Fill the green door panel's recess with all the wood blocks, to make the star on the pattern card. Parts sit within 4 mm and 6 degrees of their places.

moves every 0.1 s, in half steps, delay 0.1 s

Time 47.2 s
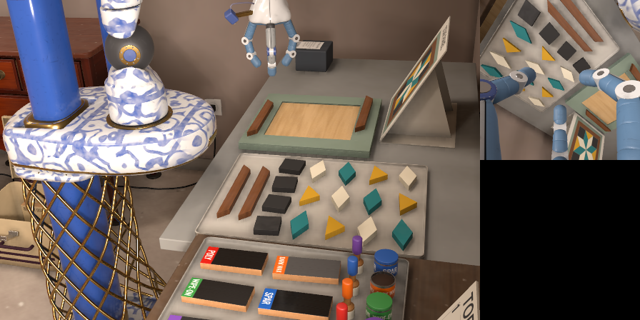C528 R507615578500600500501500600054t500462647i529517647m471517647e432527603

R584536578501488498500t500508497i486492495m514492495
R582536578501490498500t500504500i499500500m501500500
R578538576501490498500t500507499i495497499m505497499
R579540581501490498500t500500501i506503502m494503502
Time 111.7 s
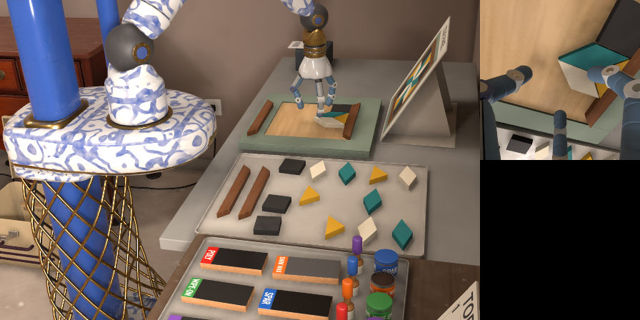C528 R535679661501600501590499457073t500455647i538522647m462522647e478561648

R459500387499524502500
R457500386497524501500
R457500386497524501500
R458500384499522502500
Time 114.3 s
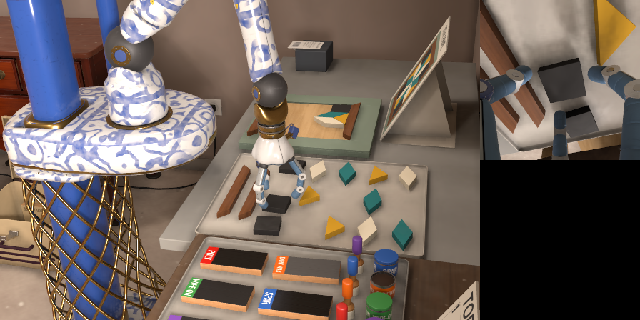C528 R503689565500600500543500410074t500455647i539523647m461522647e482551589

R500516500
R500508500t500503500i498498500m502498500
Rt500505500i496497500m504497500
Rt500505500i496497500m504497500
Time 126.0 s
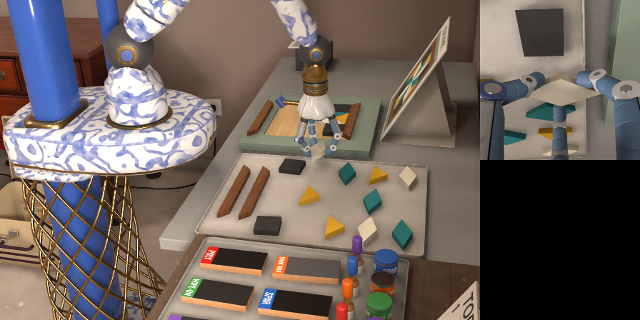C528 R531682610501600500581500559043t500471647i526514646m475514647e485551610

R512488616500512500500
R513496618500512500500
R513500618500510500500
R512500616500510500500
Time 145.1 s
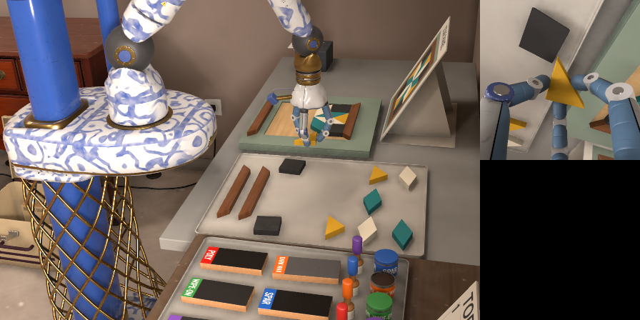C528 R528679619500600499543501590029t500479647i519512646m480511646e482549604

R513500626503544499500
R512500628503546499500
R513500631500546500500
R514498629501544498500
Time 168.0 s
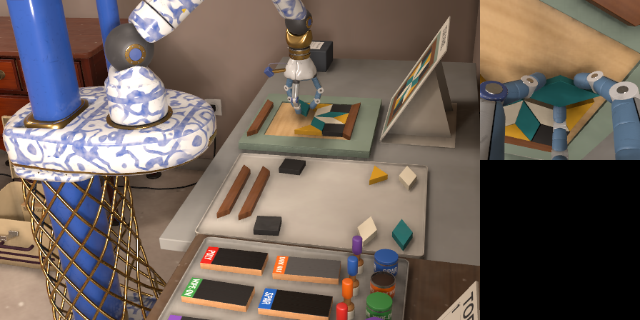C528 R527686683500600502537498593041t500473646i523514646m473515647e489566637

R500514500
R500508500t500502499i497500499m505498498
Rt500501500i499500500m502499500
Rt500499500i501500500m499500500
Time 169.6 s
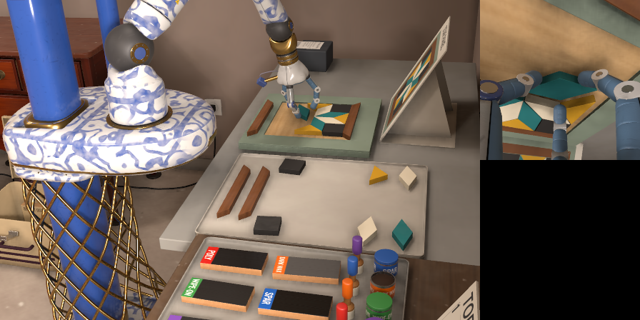C528 R527688683523597503538488592050t500468647i528517647m471517647e480561647

R519498501
R519498501
R516500502
R516500502
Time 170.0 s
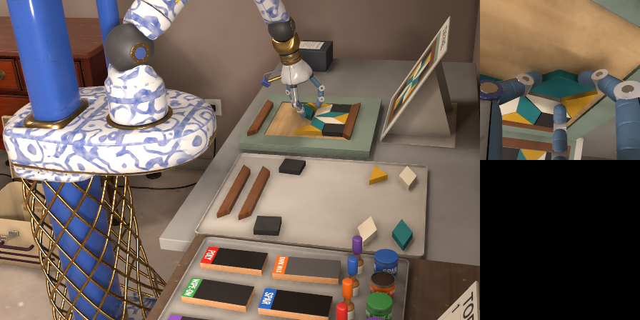C528 R531687683525597503538487592050t500468647i528517647m471517647e479561647

R511500500
R506498500
hold
hold
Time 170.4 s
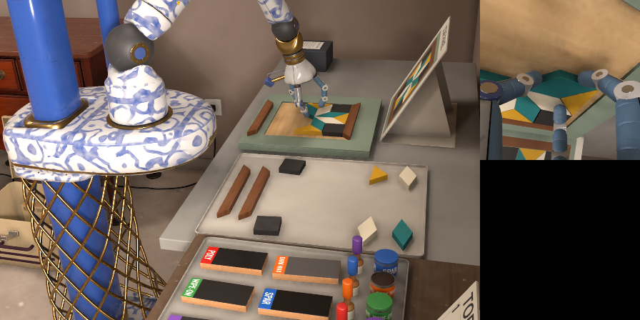C528 R533687684525597503538487592050t500467647i528517647m471517647e481562647

hold
R496496499
R494492500500502500500
R496486500
R498480499t500497500i503501500m499501500
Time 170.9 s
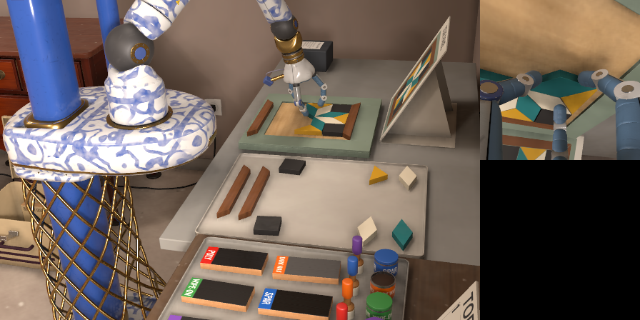C528 R532686683525597503538487591050t500467647i528517647m471517647e480562647

R497474486502502501500t500492500i507504500m494504500
R492470469501506503500t500488500i511506500m490506500
R486474446503512503500
R479480424503516503500
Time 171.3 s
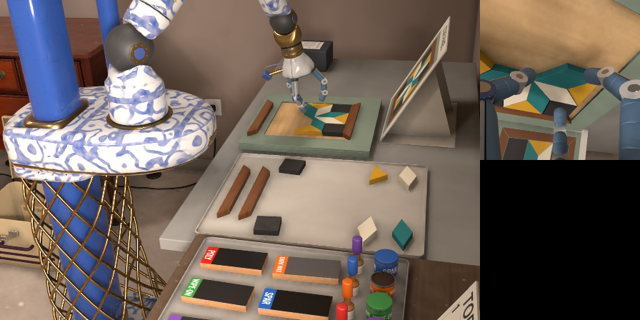C528 R531681679524597503541487590067t500458647i536521647m464521647e479557643

R475490401504522506500
R471496383504526508500
R471500378504526508500
R467500377504526508500
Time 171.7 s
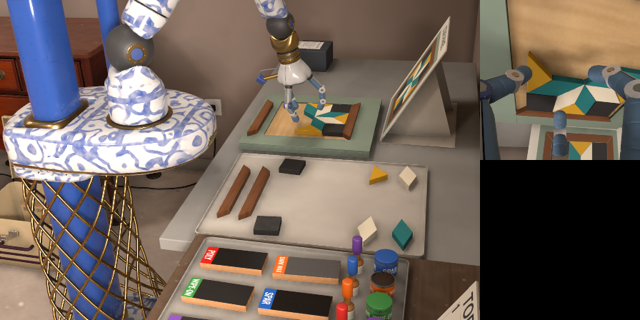C528 R526679657521598503556486582074t500455647i539523647m461523647e476550633

R467500377504526508500
R469500377504526508500
R469500377504528508500
R469500377504528508500
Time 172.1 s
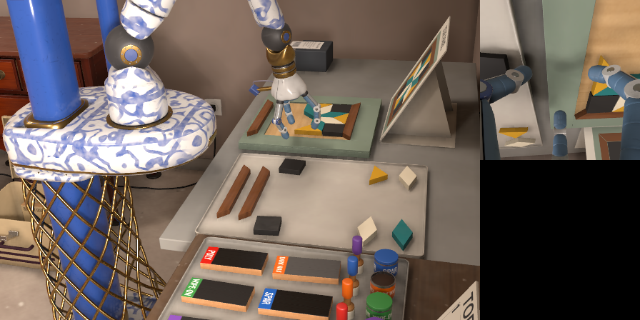C528 R520679631517599502572486569074t500455647i539523647m461523647e476544618

R469500377502526507500
R469500377502526507500
R469500377501526509500
R469500377501526509500
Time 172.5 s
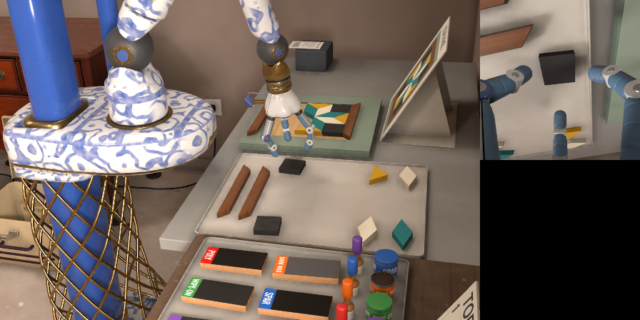C528 R513679605512599502584489553074t500455647i539523647m461523647e474542600

R469500377502528507500
R469500377500528506500
R468502375500528506500
R469506377500528506500
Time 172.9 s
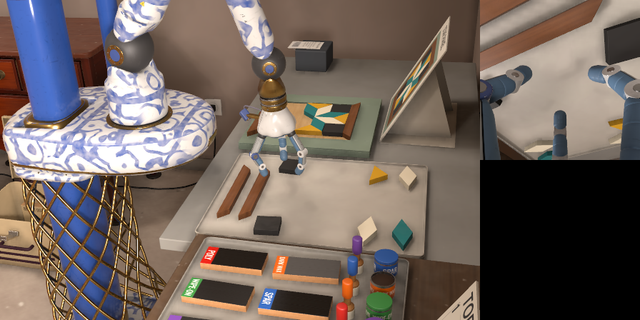C528 R507679579507600501593493535074t500455647i539523647m461523647e469542583

R469518377500526506500
R470530380500526506500
R475530395498524506500
R480522416498518506500
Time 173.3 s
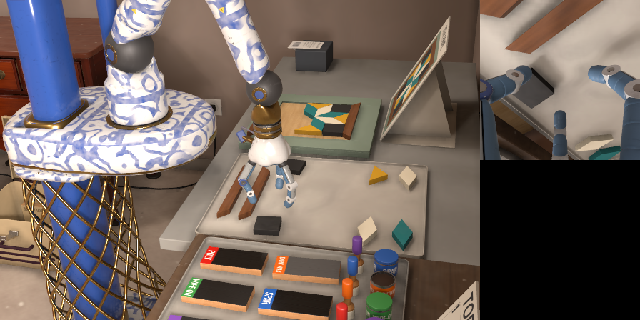C528 R501684553503600501599497516074t500455647i539523647m461523647e465547568

R483514442499512504500
R490508464497508501500
R496504483
hold
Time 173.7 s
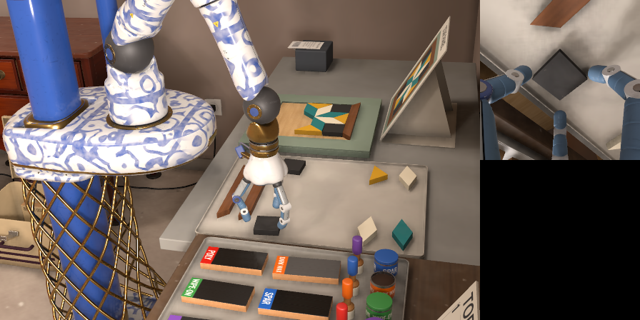C528 R498687542501600500600499508074t500455647i539523647m461523647e464552561

R502500501500500500500
hold
hold
R502510501
R502520501
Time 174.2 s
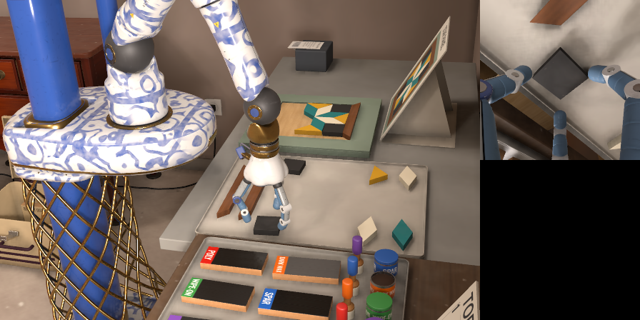C528 R498687542501600500600499508074t500455647i539523647m461523647e464552561

R502524501
R502522501
R499516502
R500510500t500503500i498498500m503498500
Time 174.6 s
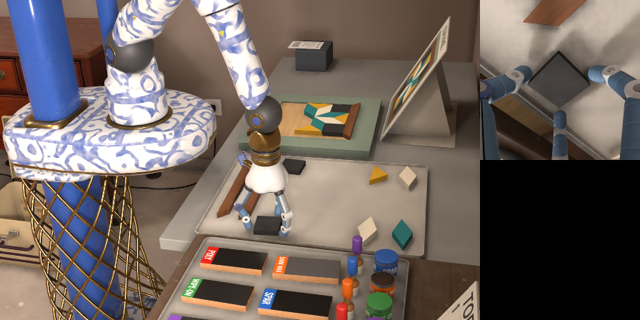C528 R499692542501600500600499508074t500455647i539523647m461523647e467555559

Rt500505500i496497500m505497500
R500500500t500505500i496497500
Rt500505500i495498500m505497500
Rt500505500i495498500m504497500
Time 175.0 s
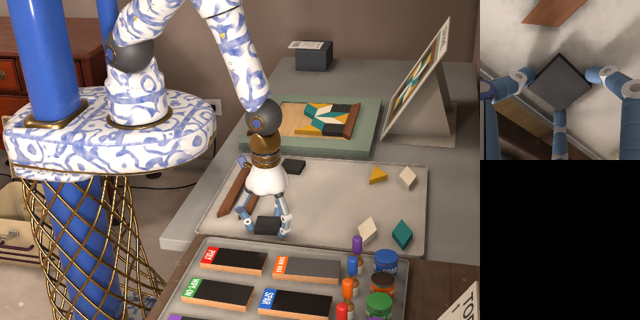C528 R499693542501600500600499508065t500460647i536520647m465520647e468556559

Rt500502499i498499499m503498499
R500496500t500503499i496497499m505497498
R500482500
R499466502i496498499
R501462513
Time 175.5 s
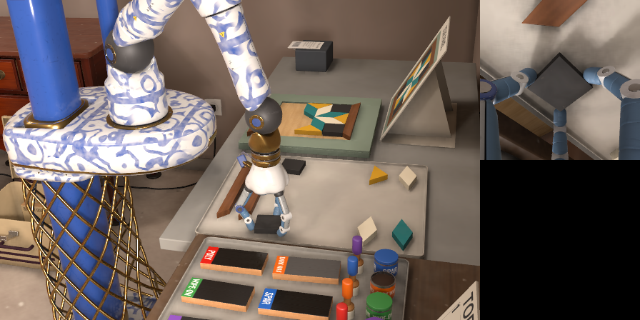C528 R499691542501600500600499508062t500461646i535519647m467519646e467555559

R504464529
R511466555
R513468580500502500500
R519472603
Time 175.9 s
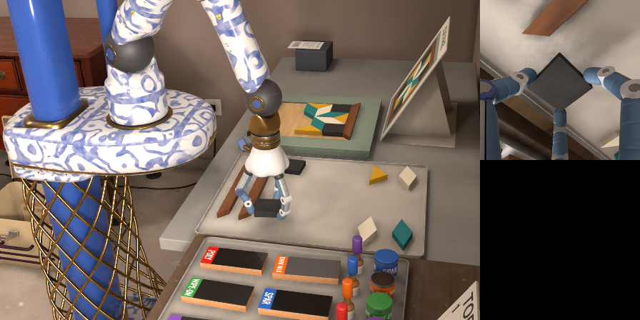C528 R500684548501600500600499508062t500461646i534519646m467519646e465549565

R522478617502502501500
R522488624502502501500
R521496625502502501500
R523500626502504501500
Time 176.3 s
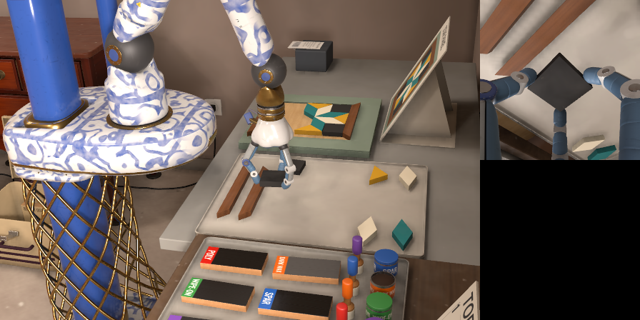C528 R504679572501600499600499506062t500461646i534519646m467519646e468543581

R524500624
R522500624
R521500625500502500500
R523500626
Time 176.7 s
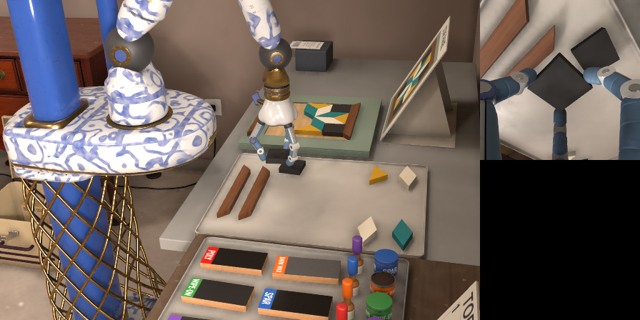C528 R508679598500600500600500504062t500461646i534519646m467519646e473542597

R524500624503502499500
R522500624503502499500
R522500624503502499500
R523500626502502501500
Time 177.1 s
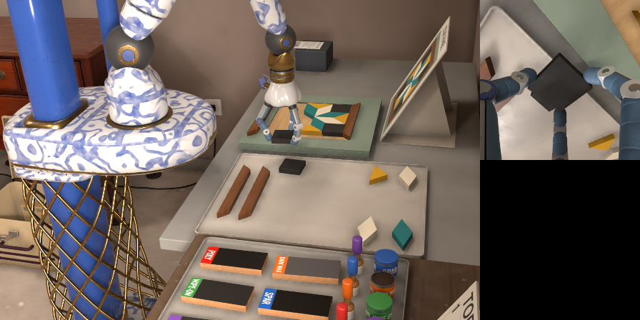C528 R512679625501600500600499502062t500461646i534519646m467519646e476544614

R524498624502502501500
R523498626
R523500626501502498500
R524506624501504498500
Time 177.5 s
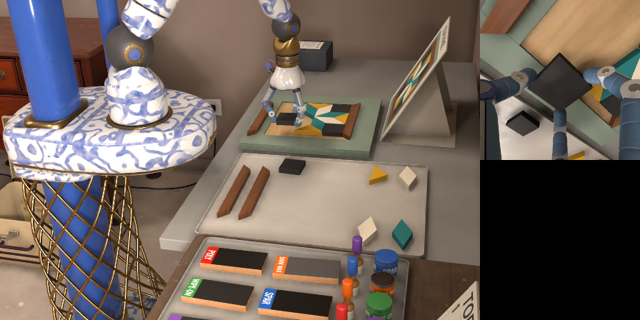C528 R517679652500600500600500500062t500461646i534519646m467519646e477549629

R522512624
R518518605
R515518585503502499500
R512514558
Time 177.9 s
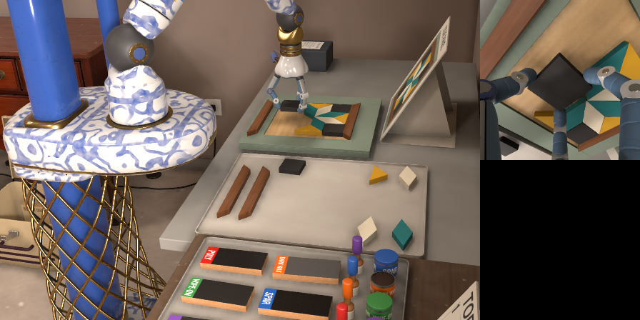C528 R521681677500600499600500499062t500461646i534519646m467519646e479558643

R508510535
R503504514
R500500504
hold
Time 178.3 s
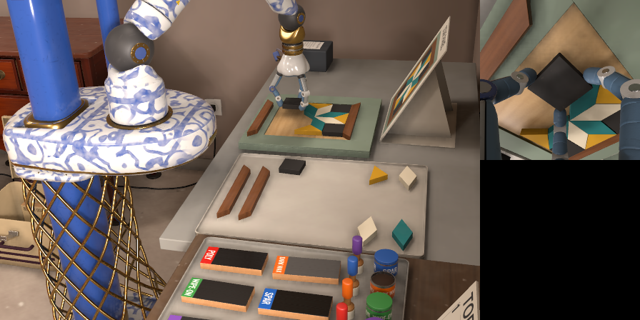C528 R523684686500600500600500498062t500461646i534519646m467519646e480563648

hold
R501510498
R501520498500502500500
R501524498
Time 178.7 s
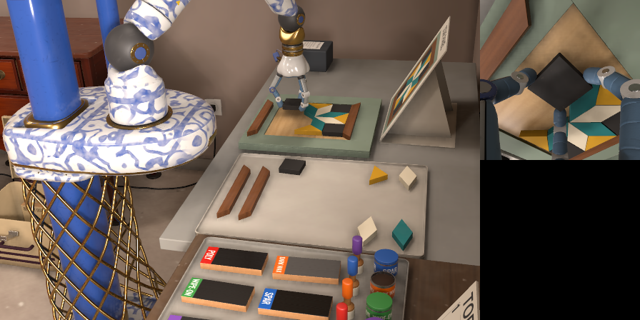C528 R523685686500600501600500498062t500461646i534519646m467519646e480563648

R500522500
R500514500
R500508500t500502500i497499500m502498500
Rt500501500i499500500m501499500
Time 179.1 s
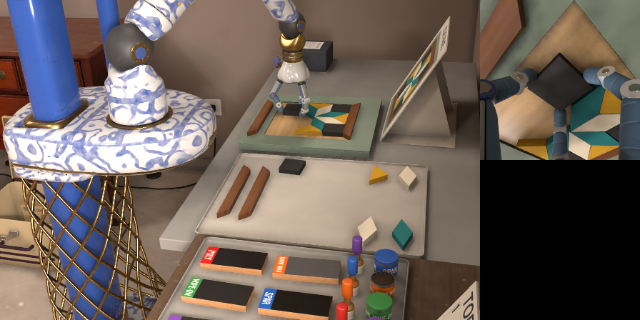C528 R523689686500600500600500497062t500461646i534519646m467519646e482566649

Rt500499500i501500500m499500500
Rt500499500i501501500m499501500
R501500498t500498500i502501500m499501500
Rm499501500
R500498500
R498488499t500499500m499501500
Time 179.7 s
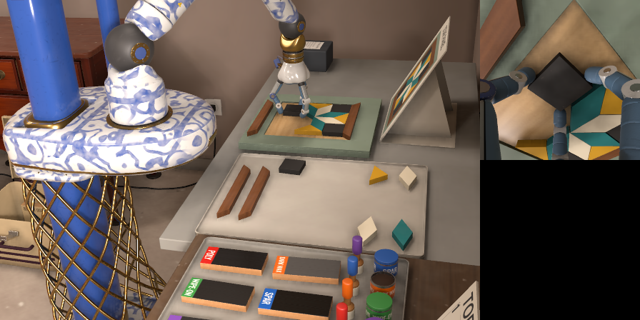C528 R523690686500600501600500497066t500459647i536520647m465520647e482566649

R498478499500502500500t500503500i497499500m503498500
R496480492500512500500t500505500i495498500m504497500
R494488487500526500500t500507500i493497500m506496500
R489494477500548500500i494497500
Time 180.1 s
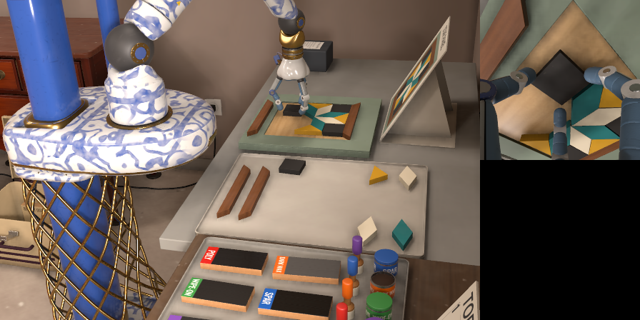C528 R522686686500600501600500493063t500461647i534520647m467519647e481564649

R485498467500570500500t500507500i494496500m506497500
R482498461500578500500t500510500i491495500m509495500
R484498464500572500500t500502499i497498499m503498499
R489498472500554500500t500503499i495497499m505497499
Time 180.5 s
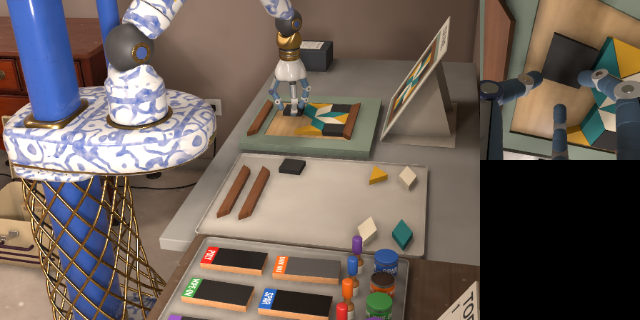C528 R520686679501600500587500451045t500470647i527515647m474515647e477560649

R492502482500534500500t500504500i497498500m503498500
R496510492500516500500t500503501
R499518502t500503501i497498501m503499501
R500516504t500502499i497498499m503498499
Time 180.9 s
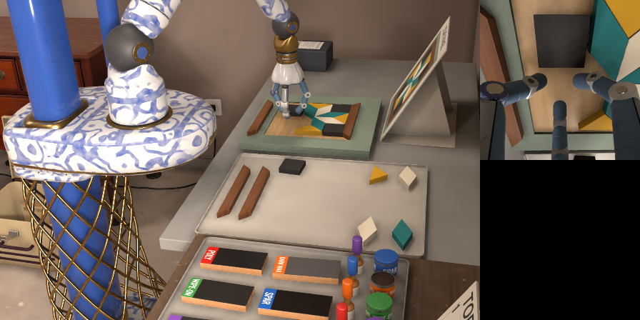C528 R518686675501600501569500428035t500474646i522513646m478513646e475558649

R502508507t500504498i495497498m505497498
R504502512t500501500i499500500m501500500
R506500517i501501501m499501501
R510500519i502501501
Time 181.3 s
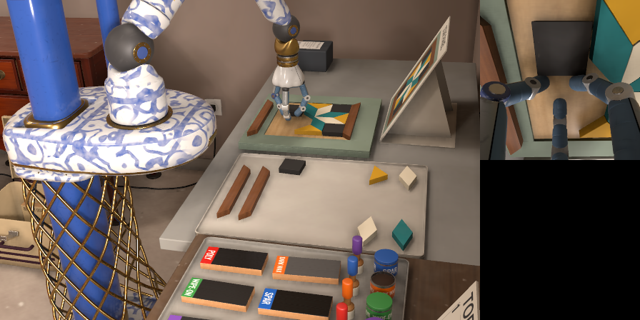C528 R519689677501600500569500428027t500477645i518511645m482510645e476561651

R509500516
R507500511
R502498505
hold
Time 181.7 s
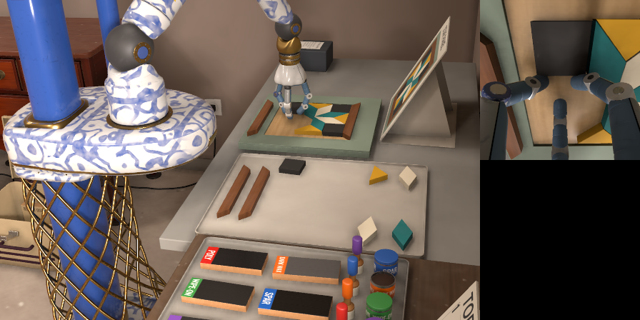C528 R520689680501600500569500428031t500476646i520512646m480512647e476562653

hold
hold
R499496497
R498490495
R498482495
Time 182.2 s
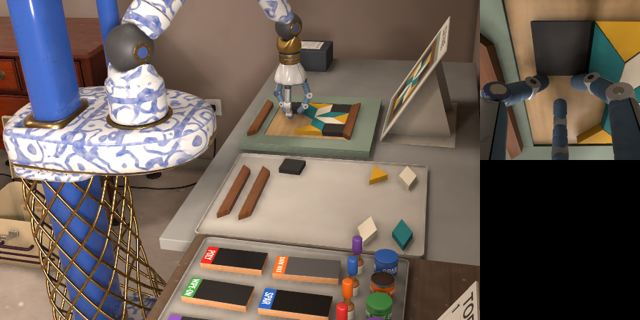C528 R520688680501600500570500428031t500476647i520512646m480512647e476562652

R500476496t500497500i503502500m497502500
R507470488499502502500t500492500i508504500m492504500
R515468476499504502500t500489500i510505500m490505500
R529472455500506500500t500492500
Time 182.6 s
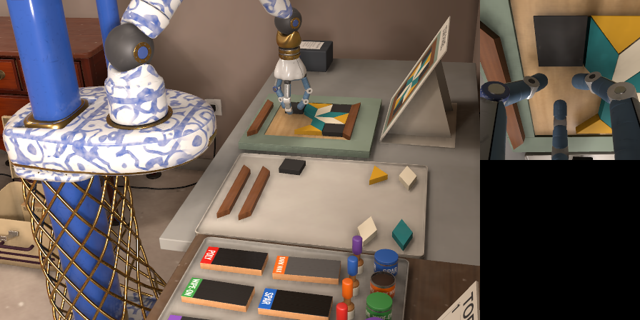C528 R520683679501600500569500428037t500473647i523513646m477513647e475559650

R541480436500508500500
R552488417500510500500
R559496405500512500500
R562500402500514500500
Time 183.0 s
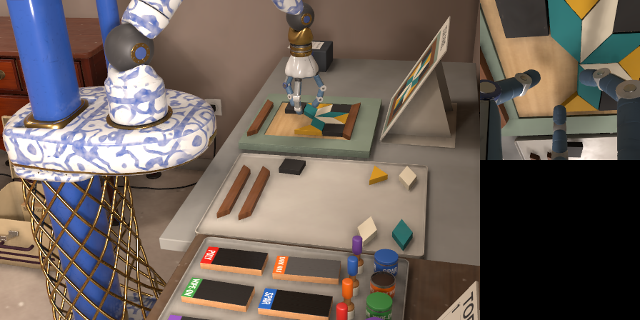C528 R529679666500600501565500424053t500465647i530517646m470517647e478556643

R564500398500514500500
R564500398498512499500
R564500396498512499500
R564500398500512500500
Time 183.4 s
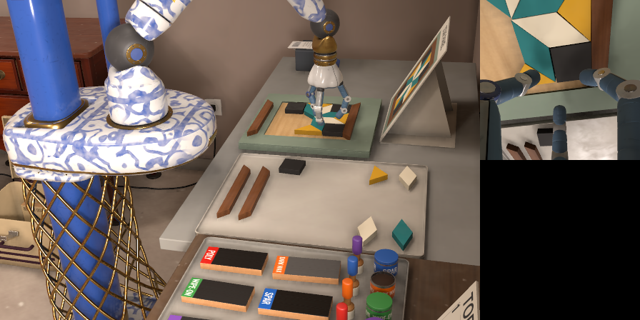C528 R543679645500600500557500418054t500465647i530517647m470517647e486559633

R564498398500514500500
R563498400498514499500
R563500400499512497500
R563504400501512498500
